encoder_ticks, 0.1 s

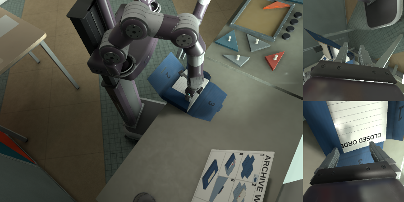R joints -11 42 50 83 78 16 -46, 370 -65 75, -3 27 -96, 35 90 24, 94. L joints 34 84 2 110 -130 -33 60, 236 195 45, -24 -67 -70, 42 58 -70, 35. Torso joints 935. Base. Camera 422 -655 1029, -24 44 -87, 95 30 -11
1922,2525,2621,2990,2938,2232,1525,94,2438,3004,2073,3304,574,1670,2732,35,935,0,0,2048

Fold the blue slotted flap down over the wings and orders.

1892,2575,2562,3003,2905,2205,1583,94,2442,3014,2077,3298,568,1669,2719,35,935,0,0,2048
